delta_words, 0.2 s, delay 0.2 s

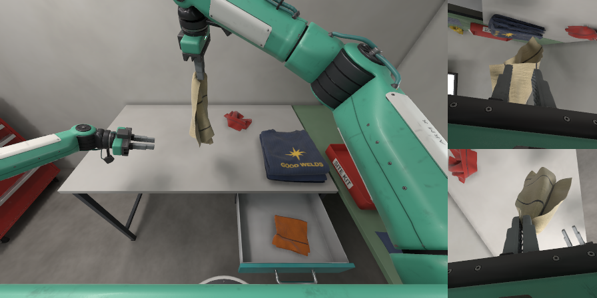R -71 199 527, 0 97 24, -18 24 -95, 3. L -287 447 475, 90 36 24, -25 -1 97, 29. Base. Head 0 45. Camera 1469, 0 71 70, 100 0 0

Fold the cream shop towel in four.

R left 1 up 5 near 2 ccw 1 tipright 1 open 3 L right 3 up 2 away 2 tipright 1 B500500500 E500500
